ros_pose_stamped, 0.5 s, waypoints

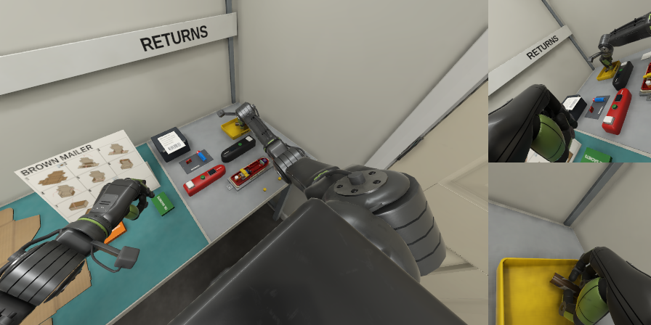R 648 -484 13, 16 -11 -98, 76 -62 19, 6, tips 17 32 107, 18 61 108, 6 44 65, -10 42 58, -22 41 53. L 405 15 180, 33 -35 -88, -63 61 -48, 0, tips 21 -44 80, 17 -47 124, 6 -44 74, -10 -40 66, -22 -38 60. Base. Head -39 52. Camera 82 -48 594, 48 -39 -78, -62 -78 0
right_pose: {position: {x: 0.6481, y: -0.4843, z: 0.0133}, orientation: {x: 0.898, y: 0.430, z: 0.049, w: 0.085}}
right_gripper: {position: 0.0058}
right_thumb: {thumb_x: 0.0171, thumb_y: 0.0317, thumb_z: 0.1068}
right_index: {index_x: 0.0181, index_y: 0.0607, index_z: 0.1076}
right_middle: {middle_x: 0.0064, middle_y: 0.0443, middle_z: 0.0654}
right_ring: {ring_x: -0.0102, ring_y: 0.0421, ring_z: 0.0583}
right_little: {little_x: -0.0217, little_y: 0.0406, little_z: 0.0527}
left_pose: {position: {x: 0.4055, y: 0.0146, z: 0.1803}, orientation: {x: -0.377, y: 0.892, z: -0.232, w: 0.090}}
left_gripper: {position: 0.0000}
left_thumb: {thumb_x: 0.0210, thumb_y: -0.0438, thumb_z: 0.0804}
left_index: {index_x: 0.0173, index_y: -0.0474, index_z: 0.1244}
left_middle: {middle_x: 0.0061, middle_y: -0.0435, middle_z: 0.0741}
left_ring: {ring_x: -0.0101, ring_y: -0.0402, ring_z: 0.0661}
left_little: {little_x: -0.0221, little_y: -0.0385, little_z: 0.0599}
base: {forward: 0.0000, left: 0.0000, turn_left: 0.000}
head: {pan: -0.673, tilt: 0.900}

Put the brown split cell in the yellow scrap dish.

right_pose: {position: {x: 0.6486, y: -0.4839, z: 0.0078}, orientation: {x: 0.899, y: 0.427, z: 0.048, w: 0.085}}
right_gripper: {position: 0.0000}
right_thumb: {thumb_x: 0.0165, thumb_y: 0.0348, thumb_z: 0.1055}
right_index: {index_x: 0.0190, index_y: 0.0560, index_z: 0.1056}
right_middle: {middle_x: 0.0064, middle_y: 0.0443, middle_z: 0.0653}
right_ring: {ring_x: -0.0105, ring_y: 0.0414, ring_z: 0.0582}
right_little: {little_x: -0.0214, little_y: 0.0406, little_z: 0.0526}
left_pose: {position: {x: 0.4058, y: 0.0147, z: 0.1802}, orientation: {x: -0.377, y: 0.892, z: -0.232, w: 0.090}}
left_thumb: {thumb_x: 0.0212, thumb_y: -0.0443, thumb_z: 0.0805}
left_index: {index_x: 0.0170, index_y: -0.0481, index_z: 0.1249}
left_middle: {middle_x: 0.0060, middle_y: -0.0433, middle_z: 0.0743}
left_ring: {ring_x: -0.0101, ring_y: -0.0403, ring_z: 0.0660}
left_little: {little_x: -0.0223, little_y: -0.0390, little_z: 0.0607}
